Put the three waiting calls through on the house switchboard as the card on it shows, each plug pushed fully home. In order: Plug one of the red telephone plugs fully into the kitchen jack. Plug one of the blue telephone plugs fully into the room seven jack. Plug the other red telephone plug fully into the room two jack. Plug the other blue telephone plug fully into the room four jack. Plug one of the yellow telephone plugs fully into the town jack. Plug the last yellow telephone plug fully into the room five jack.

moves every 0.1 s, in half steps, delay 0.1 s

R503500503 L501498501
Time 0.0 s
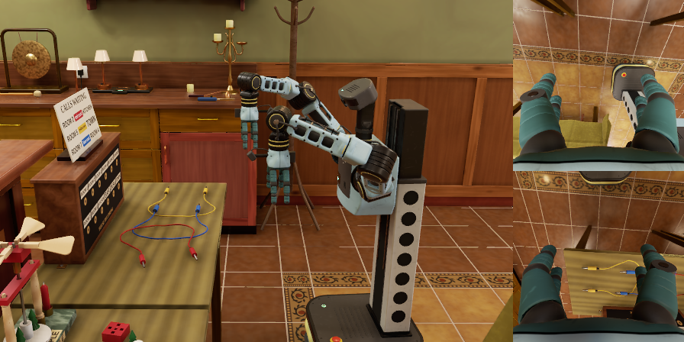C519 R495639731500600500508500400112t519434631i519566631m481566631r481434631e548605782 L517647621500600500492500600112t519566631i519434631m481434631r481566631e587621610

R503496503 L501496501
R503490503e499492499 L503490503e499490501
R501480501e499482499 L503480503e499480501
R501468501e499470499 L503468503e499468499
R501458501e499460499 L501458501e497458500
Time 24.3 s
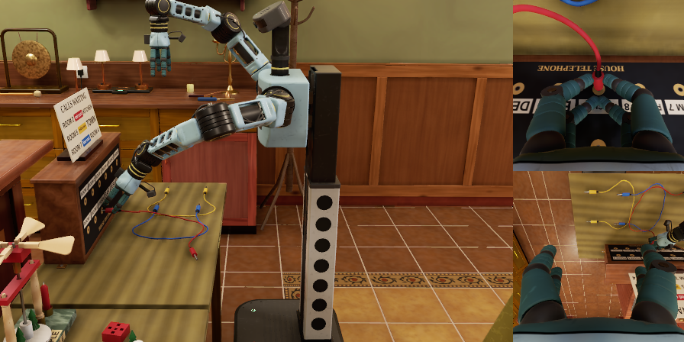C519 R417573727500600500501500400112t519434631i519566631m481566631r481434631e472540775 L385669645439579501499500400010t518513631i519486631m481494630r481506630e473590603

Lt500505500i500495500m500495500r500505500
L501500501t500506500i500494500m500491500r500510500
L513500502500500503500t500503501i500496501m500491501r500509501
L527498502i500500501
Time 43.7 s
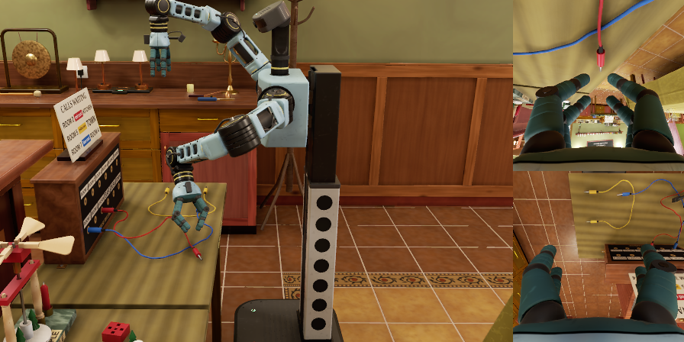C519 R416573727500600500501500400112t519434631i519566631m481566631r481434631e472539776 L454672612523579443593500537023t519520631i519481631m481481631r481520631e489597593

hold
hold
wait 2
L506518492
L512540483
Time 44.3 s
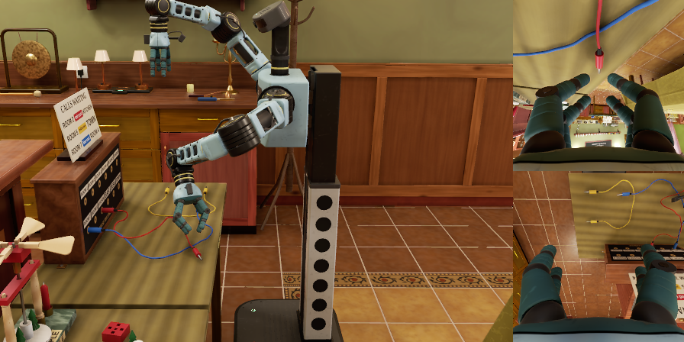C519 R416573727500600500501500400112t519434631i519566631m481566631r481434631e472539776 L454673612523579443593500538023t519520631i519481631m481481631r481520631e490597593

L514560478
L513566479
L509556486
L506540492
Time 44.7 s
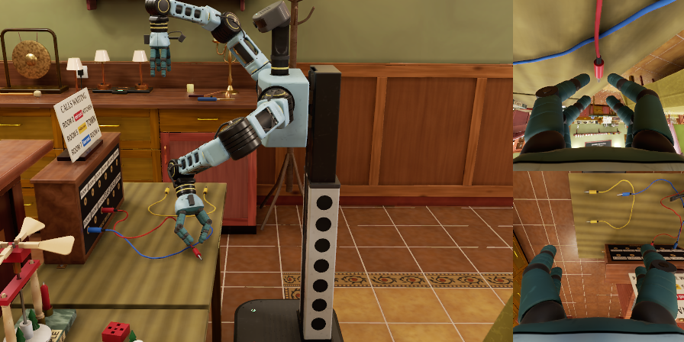C519 R416573727500600500501500400112t519434631i519566631m481566631r481434631e472539776 L456683608524578443593500538023t519520631i519481631m481481631r481520631e489600594

L504520499
hold
hold
hold
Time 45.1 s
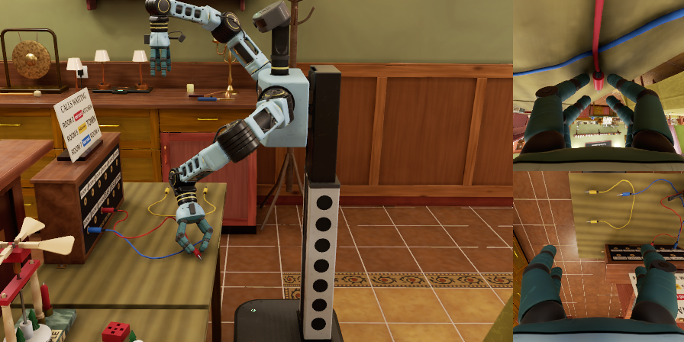C519 R417573728500600500501500400112t519434631i519566631m481566631r481434631e472539776 L457687607523579443593500538022t518519631i519480631m481481631r481520631e489601594

Li500500501
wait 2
Lt500496500i500504500m500505500r500495500
Li500505500
Lt500495500m500505500r500495500
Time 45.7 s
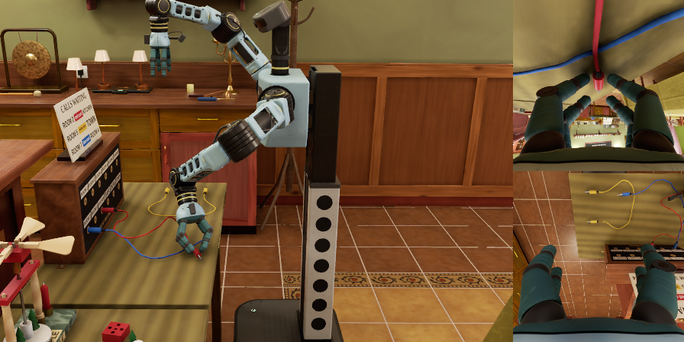C519 R416573728500600500501500400112t519434631i519566631m481566631r481434631e472539775 L456687608523579443593500538021t518518631i519481631m481483631r481518631e489601594

Lt500495500i500505500m500505500r500495500
Lt500495500i500505500m500505500r500495500
Lt500495500i500501500m500505500r500495500
Lt500495500m500505500r500495500
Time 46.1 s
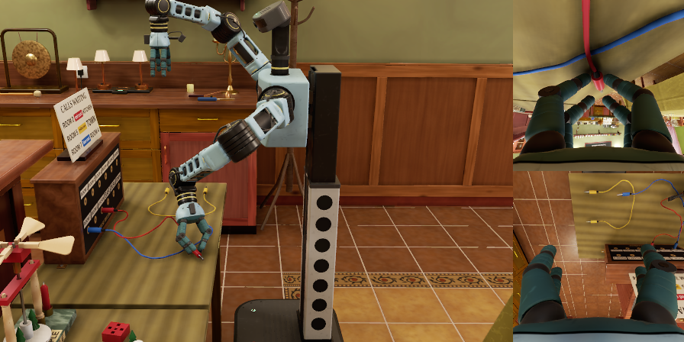C519 R416573728500600500501500400112t519434631i519566631m481566631r481434631e472539775 L456687607522579443593501538014t518513631i519482632m481488631r481512631e489601594

Lt501500500m500505500r500495500
L503504500m500505500r500495500
Lt500497499i500505499m500503499r500497499
Lt500490496i500514495m500511494r500489494
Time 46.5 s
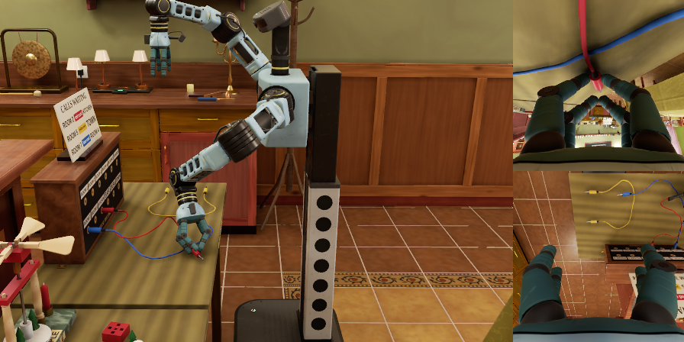C519 R416573728500600500501500400112t519434631i519566631m481566631r481434631e472539775 L456687607523579443593501538014t518511631i519482631m481493631r481507631e489601594

Lt500485493i500522490m500519488r500481488
Lt500484492i500526488m500521487r500479487
Lt500486493i500525489
hold
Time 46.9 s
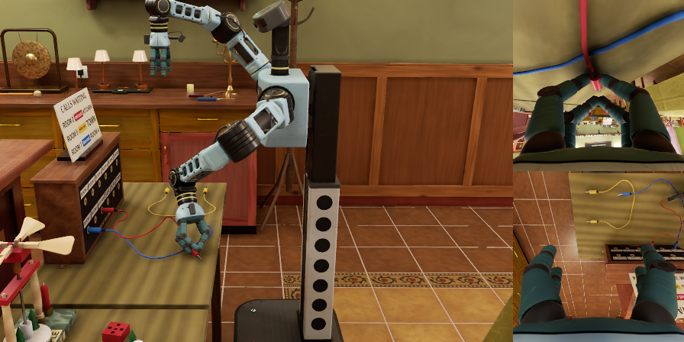C519 R416573728500600500501500400112t519434631i519566631m481566631r481434631e472539775 L456687607522579443593501538009t518508630i519483631m481495630r481505630e489601594

hold
L504490501
L503472503500502497500
L491450506501516499500t500489495i500521491m500517491r500483491
L479434510500532500500t500493498i500514495m500510495r500490495
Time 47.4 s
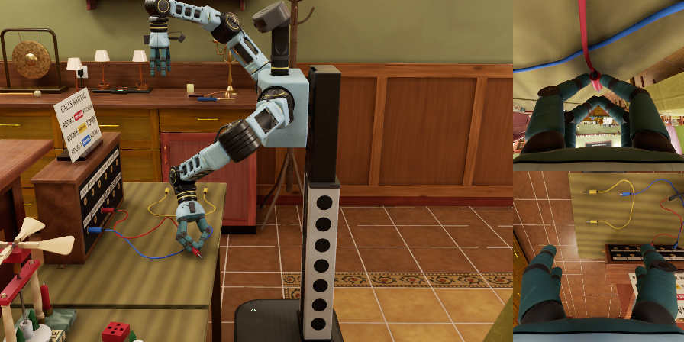C519 R416573727500600500501500400112t519434631i519566631m481566631r481434631e472539775 L456683608521579443594500535009t518508630i519483631m481495630r481505630e491600593

L464430512500548500500t500494498i500513496m500509496r500491496
L453434515499560499500t500492497i500515494m500511494r500489494
L445442518499566499500t500490495i500517493m500514492r500486492
L440450519497568500500t501488494i500520492m500516491r500484491
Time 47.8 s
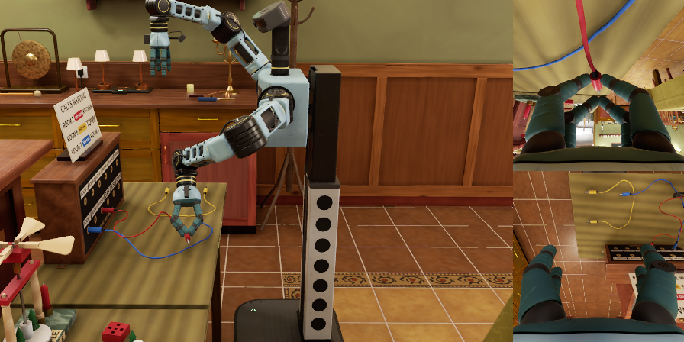C519 R416573728500600500501500400112t519434631i519566631m481566631r481434631e472539776 L448671610502579439600500502010t518509631i519483631m481495630r481506630e494597592

L436454520499568501500t501487494i500522491m500518490r500482490e510482493
L435456522499570501500t500486493i500524489m500520488r500480488
L435458522500570500500t500488495i500521491m500517491r500483491
L435458522500570500500t500486493i500523489m500519489r500481489
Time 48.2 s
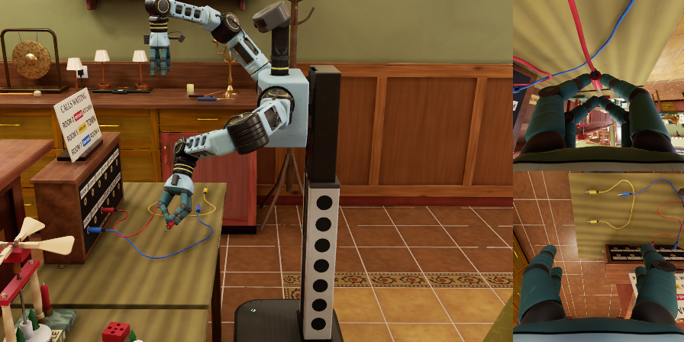C519 R416573727500600500501500400112t519434631i519566631m481566631r481434631e472539775 L435664613476579443592500461009t518509630i519484631m481495630r481506630e496594591

L433458523500568500500i500524489m500520488r500480488
L433456523500568503500
L435458525500570503500
L433458523500570503500
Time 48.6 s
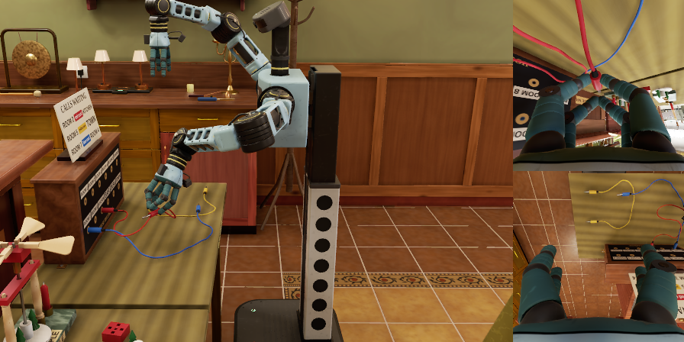C519 R416573727500600500501500400112t519434631i519566631m481566631r481434631e472539775 L423657617455579458568500427009t519509630i519484631m481495630r481506630e501593589

L433458523500570500500
L433458523500568500500
L433460523501568501500
L432466522501570501500
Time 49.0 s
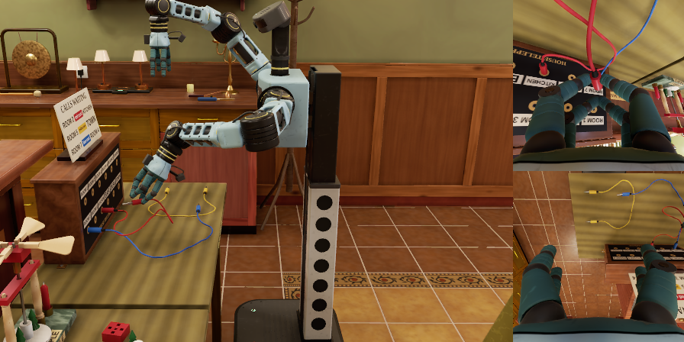C519 R416573727500600500501500400112t519434631i519566631m481566631r481434631e472539775 L410650622442579480532500405009t519509630i519484631m481495630r481506630e503593589

L429470519500570503500
L429476516500566503500
L435486513501548501500e462486512
L446496508501528501500e462484512
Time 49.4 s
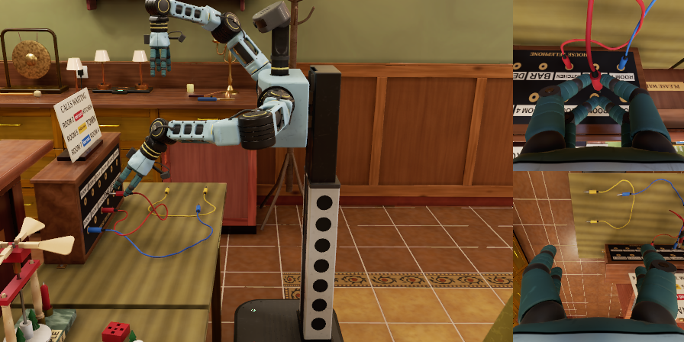C519 R416573727500600500501500400112t519434631i519566631m481566631r481434631e473539776 L397646625439579504494500400009t519509630i519484631m481495630r481506630e499591590

L466500505
hold
Lt500488495i501520491m500517491r500483491
Lt500493497i501513495m500510495r500490495
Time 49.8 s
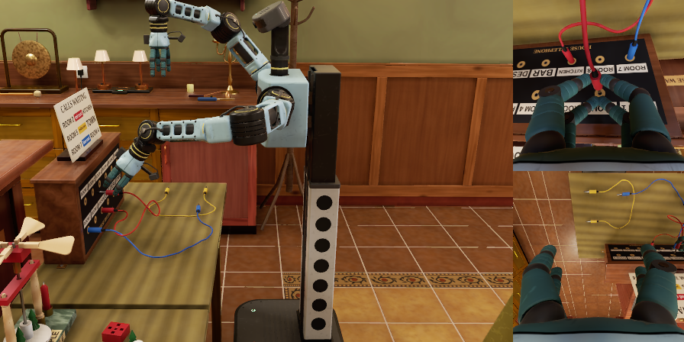C519 R416573728500600500501500400112t519434631i519566631m481566631r481434631e473539776 L393646625439579507489500401009t519509630i519484631m481495630r481506630e496590591

Lt500494498i501511496m500507496r500492496
Li501511496
Li501511496m500508496
Li501511496
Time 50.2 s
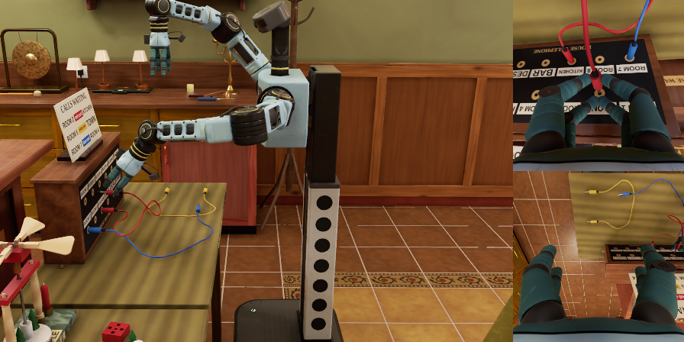C519 R416573727500600500501500400112t519434631i519566631m481566631r481434631e473539776 L393646625439579507489500401010t519510631i519483631m481494630r481506630e496590591

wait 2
L496498501
L489498503499498499500
L482498504i501511496
L476498504i501511496
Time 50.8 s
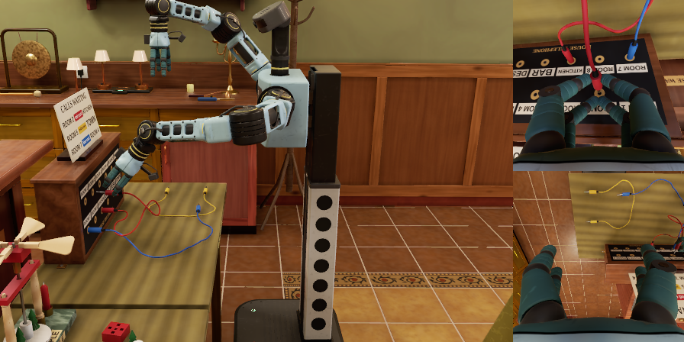C519 R416573727500600500501500400112t519434631i519566631m481566631r481434631e473539776 L392646625439579506490500401010t519510631i519483631m481494630r481506630e494589591

L469498502i501511496
L469498502i501511496
L477498503i501511496
Lt500492497i501512496m500510496r500491496
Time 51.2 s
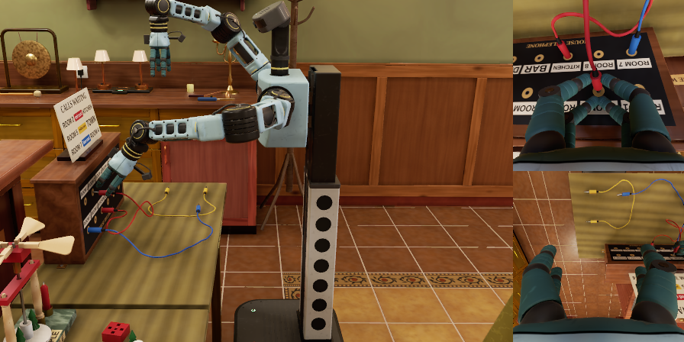C519 R416573727500600500501500400112t519434631i519566631m481566631r481434631e473539776 L386646625440579506490500401010t519509631i519483631m481494630r481506630e489589593

Lt500491496i502515495m500512495r500488495
Lt500489495i502517493m500514493r500486493
Lt500488494i502519492m500516491r500484491
Lt499487494i502522491m500518490r500482490
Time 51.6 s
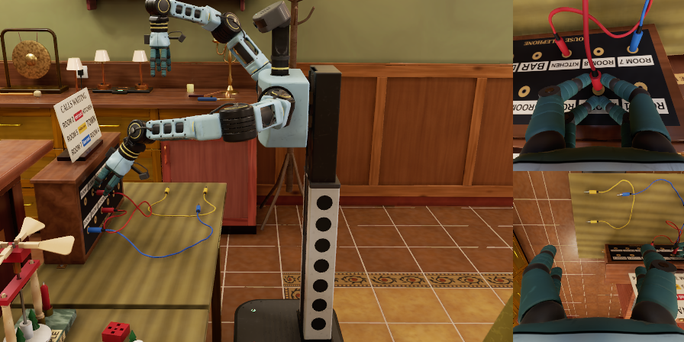C519 R416573727500600500501500400112t519434631i519566631m481566631r481434631e472539775 L385646626439579506490500401009t519509631i519483631m481495630r481506630e489589594

L499498501t500490495i501518493m500515492r500485492
Lt500497499i500506498m500505498r500495498
L497498503t500501500i500499500m500499500r500501500
Lt500503500i500497500m500497500r500503500
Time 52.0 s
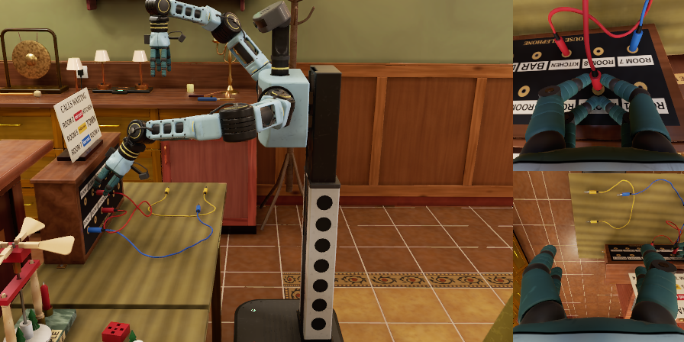C519 R417573728500600500501500400112t519434631i519566631m481566631r481434631e472539775 L385646625439579506490500401010t519509630i519483631m481494630r481506630e488589594

Lt500505500i500495500m500495500r500505500
L503500503t500508500i500493500m500490500r500509500
L511500503501498501500i500495500m500491501r500509501
L525500506501488504500i500501500m500493501
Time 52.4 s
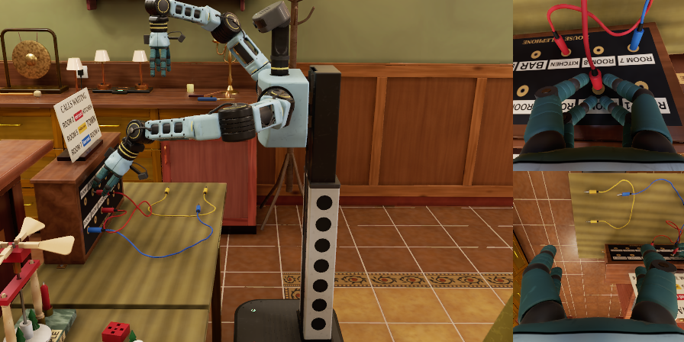C519 R416573728500600500501500400112t519434631i519566631m481566631r481434631e473539776 L385646626439579506490500401022t519516631i519477631m481487630r481512630e489589594

L532500508500480506500i500506500
L527500507500482503500r500502500
hold
Lm500499500
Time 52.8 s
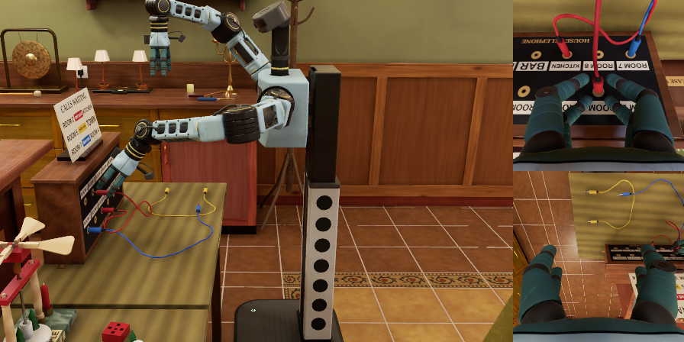C519 R417573727500600500501500400112t519434631i519566631m481566631r481434631e473539776 L389647626437578501499500400021t519518631i519481631m481483631r481517631e491589592

hold
hold
hold
Lt500496500i500505500m500505500r500496500
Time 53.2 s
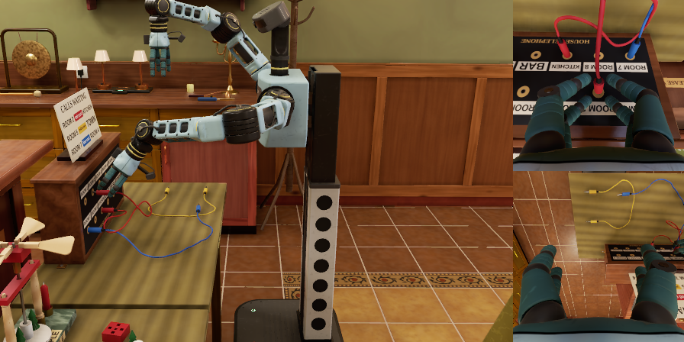C519 R416573727500600500501500400112t519434631i519566631m481566631r481434631e473539776 L389647626437578500500500400020t519518631i519482631m481482631r481518631e491589592

L501498501
L499498501i500505500m500505500r500496500
Lt500496500i500504500m500504500r500496500
L499498501i500503500m500503500r500496500
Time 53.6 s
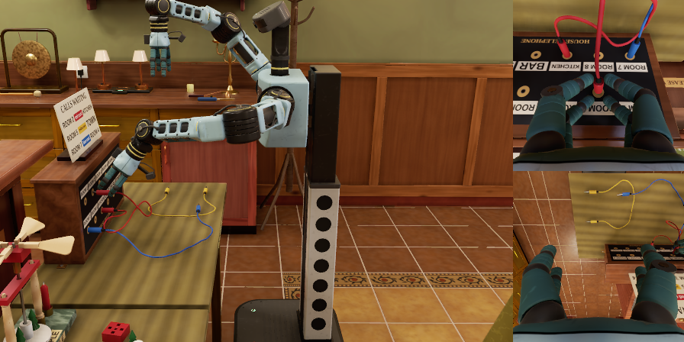C519 R416573728500600500501500400112t519434631i519566631m481566631r481434631e473539776 L389647626437578500500500400011t519514631i519487631m481487631r481514631e491589593

L497498503t500499500i500503499m500503499r500497499
L491498503t500494497i500512495m500513495r500488495
L486498503t500496498i500508496m500508496r500493497
L479498501i500507498m500506498
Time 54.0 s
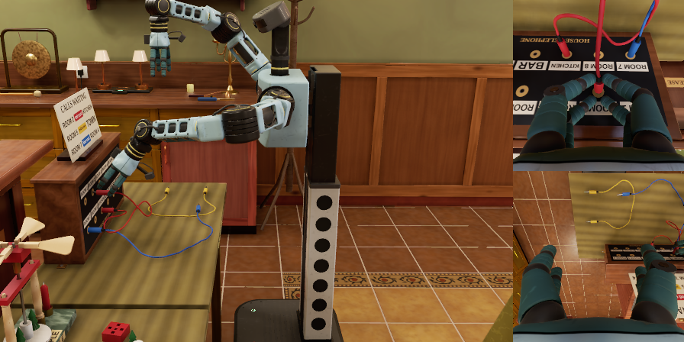C519 R417573727500600500501500400112t519434631i519566631m481566631r481434631e473539776 L388647626438578500500500400005t519512630i519490630m481494629r481507629e490589593

L475498502
L470500501
L473502501
L480500500
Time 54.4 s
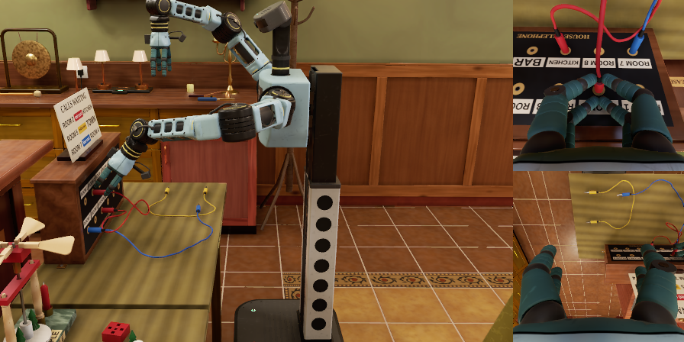C519 R417573728500600500501500400112t519434631i519566631m481566631r481434631e472540775 L385647627438579500500500400005t519511630i519490630m481494629r481507629e487589595

hold
hold
hold
L494500500499500504500t499498500i500505499m500503499
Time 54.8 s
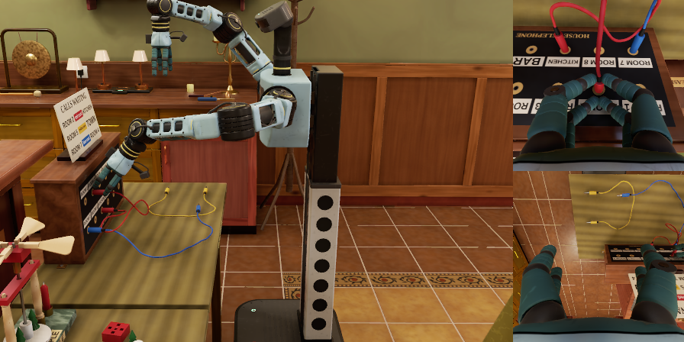C519 R418573728500600500501500400112t519434631i519566631m481566631r481434631e472540775 L385647626438579500500500400005t519512630i519490630m481494629r481507629e486589595

L506498500t500499500i500502500m500501500r500499500
L506498500t500501500i500499500m500499500r500501500
L507494502t500503500i500497500m500497500r500503500
L521482502500506503500t500505500i500494500m500495500r500505500
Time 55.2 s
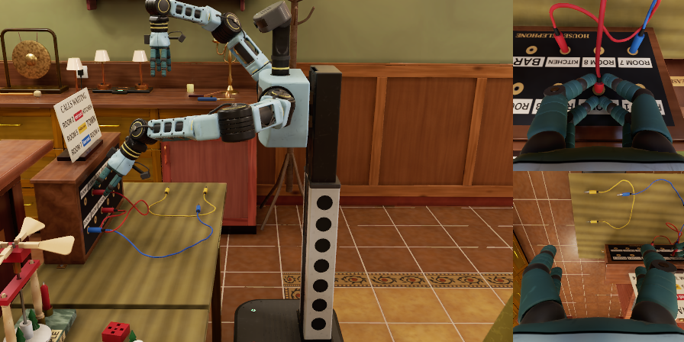C519 R416574728500600500501500400112t519434631i519566631m481566631r481434631e472540775 L385647627438578500500500400007t519512630i519489630m481493630r481508629e488589594

L542468506500516503500t500508501i500491501m500490501r500508501
L570464521500532500500t499505501m500490501r500508502
L590470538500548500500m500492501r500507502
L595490558500560500500i500498500
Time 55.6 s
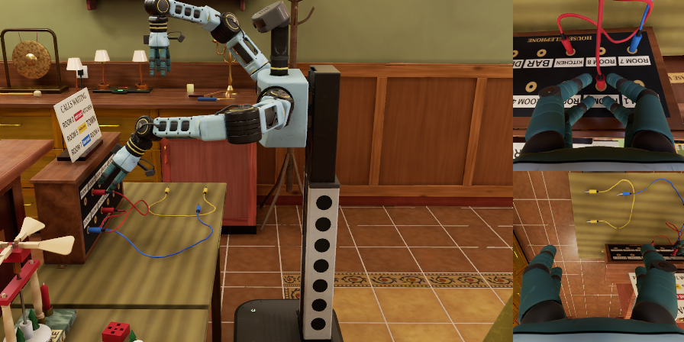C519 R416573728500600500501500400112t519434631i519566631m481566631r481434631e473539776 L393642628438578508488500401022t519519631i519482631m481484631r481515630e498590590

L591510573500564500500
L584526583500564497500r500502500
L581536586500564497500
L579540587500564497500m500499500
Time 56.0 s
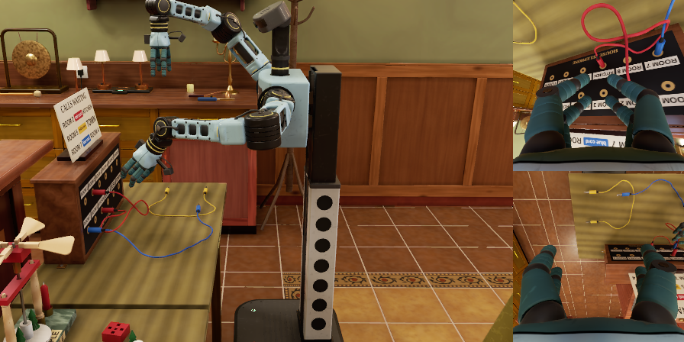C519 R416573727500600500501500400112t519434631i519566631m481566631r481434631e472540775 L409644641445578529452499412023t518519631i519480631m481481631r481519631e506593588

L579540587501566499500
L579540587501566499500
L579540587500564500500
L579542587500564500500
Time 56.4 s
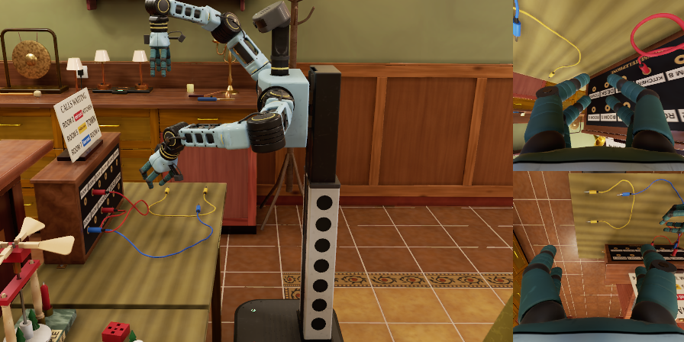C519 R416573727500600500501500400112t519434631i519566631m481566631r481434631e472539775 L422651656461578548423500437023t518519631i519480631m481480631r481519631e507594588

L581542589500564500500e462498507
L579542587501564499500e450498509
L578544586499564499500e440496513
L575552580499564499500e429502522
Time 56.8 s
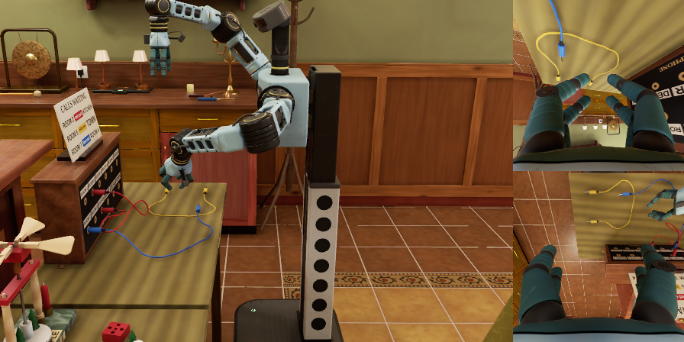C519 R416573728500600500501500400112t519434631i519566631m481566631r481434631e472539776 L436659672481578559404500471023t518519631i519480631m481480631r481519631e499594590

L568556576499562499500
L552558559501546499500
L533554540500528500500
L515536519500512500500
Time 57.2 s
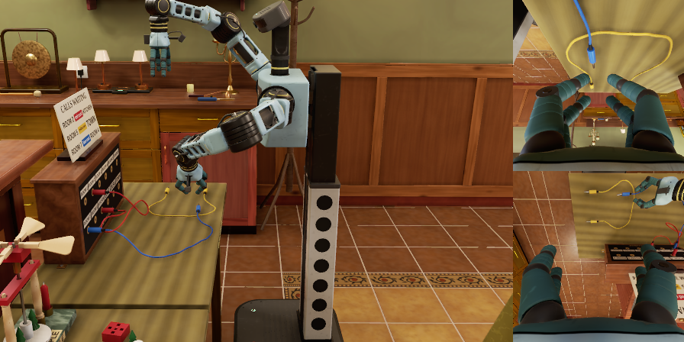C519 R416573728500600500501500400112t519434631i519566631m481566631r481434631e472539775 L447669684503579562400500504023t518519631i519480631m481480631r481519631e488595594

hold
L503504503
hold
hold
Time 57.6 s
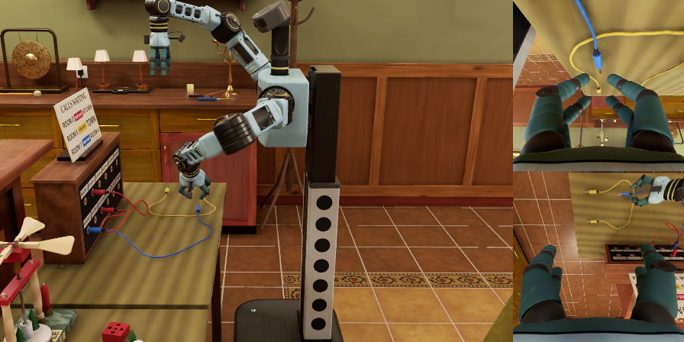C519 R416573727500600500501500400112t519434631i519566631m481566631r481434631e473539776 L449673685505579562400500507023t518519631i519480631m481480631r481519631e486596595

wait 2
L504518513500492500500
L505540523500484500500
L507560530500480500500
L507566527500480500500
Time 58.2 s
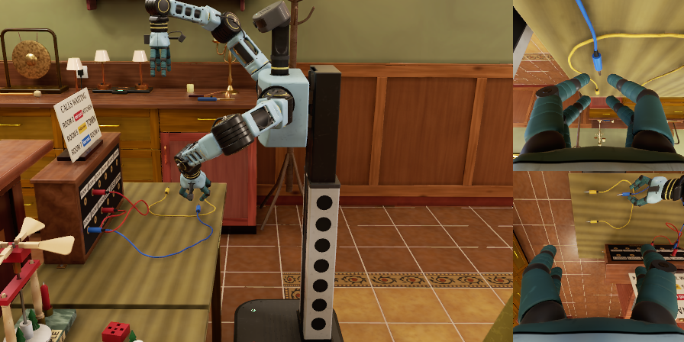C519 R416573727500600500501500400112t519434631i519566631m481566631r481434631e472539775 L449677687501579562400501502023t518519631i519480631m481480631r481519631e483598597

L507556521
L504540513
L503520506499498501500
hold
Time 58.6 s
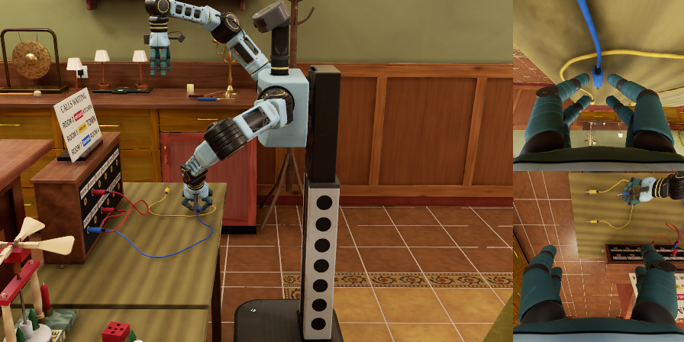C519 R416573728500600500501500400112t519434631i519566631m481566631r481434631e473539776 L449686691497579562400501495023t518519631i519480631m481480631r481519631e479601599

hold
hold
hold
Lt500496500i500504500m500504500r500495500
hold
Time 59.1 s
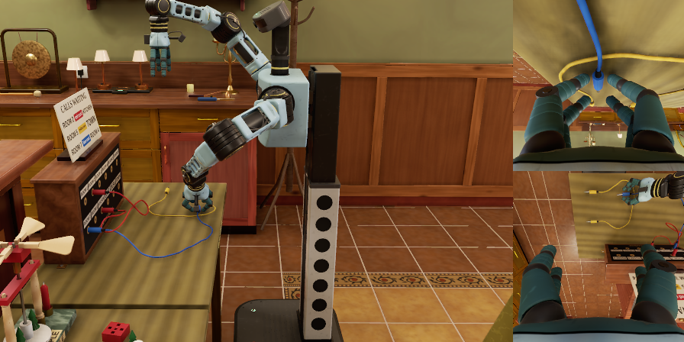C519 R416573728500600500501500400112t519434631i519566631m481566631r481434631e472539775 L449687691497579561400500494023t518519631i519480631m481480631r481519631e479601599

Lt500495500m500504500r500495500
L501502501t500495500i500505500m500504500r500495500
Lt500495500i500505500m500504500r500495500
Lt500495500i500505500m500504500r500495500
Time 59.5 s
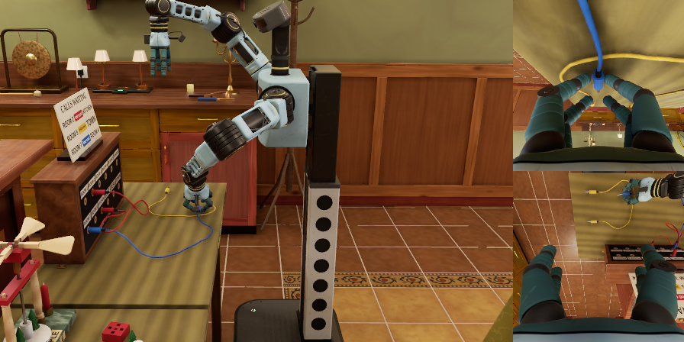C519 R417573728500600500501500400112t519434631i519566631m481566631r481434631e472539775 L450687691497579561400501494015t518513631i519482631m481485631r481513631e479601599

Lt501500500i500505500m500504500r500495500
Lt500501500i500501500m500504500r500495500
Lm500504500r500495500
Lm500504500r500496500
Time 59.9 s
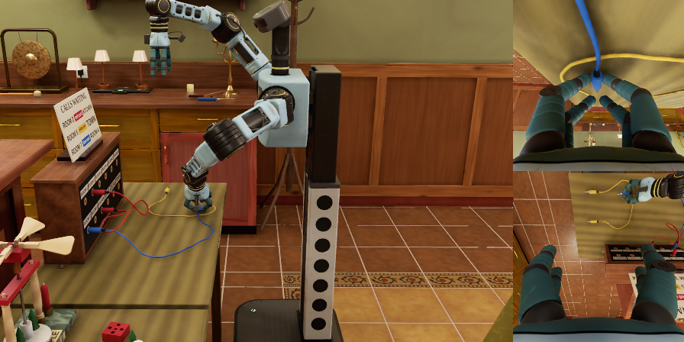C519 R417573728500600500501500400112t519434631i519566631m481566631r481434631e472539775 L450687691497579561400501494014t518513631i519483632m481490631r481508631e479601599

Lm500504500r500497500
Lm500505500
Lt500494498i500510497m500508497r500492496
Lt500488495i500519492m500516491r500483490
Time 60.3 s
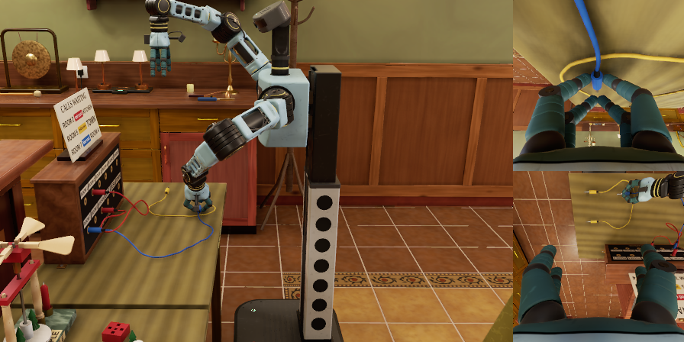C519 R416573728500600500501500400112t519434631i519566631m481566631r481434631e472539775 L450687691497579561400501494013t518512631i519483631m481493631r481506632e479601599

Lt500484492i500526488m500522486r500476485
Lt500486493
hold
hold
